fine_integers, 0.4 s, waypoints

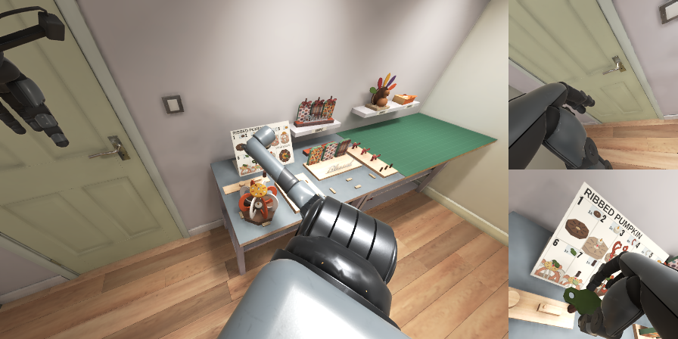R 491 -660 190, -4 -5 -100, 64 -76 1, 20, tips 16 21 123, 26 71 125, 6 45 64, -14 42 57. L 588 -79 571, 0 0 -100, -100 0 0, 96, tips 17 13 122, 29 -106 123, 6 -107 125, -18 -107 121. Camera 100 -69 726, 44 -62 -65, -81 -59 0
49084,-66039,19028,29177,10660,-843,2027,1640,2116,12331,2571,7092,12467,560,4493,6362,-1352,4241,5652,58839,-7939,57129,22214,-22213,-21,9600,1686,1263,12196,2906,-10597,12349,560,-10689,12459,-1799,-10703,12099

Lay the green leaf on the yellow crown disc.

40521,-56626,19955,29667,8235,-1787,493,1799,3030,12191,2473,6162,12287,560,4449,6364,-1328,4163,5697,58793,-7931,57150,22214,-22215,-3,9600,1684,1263,12196,2906,-10597,12349,560,-10689,12459,-1799,-10703,12099
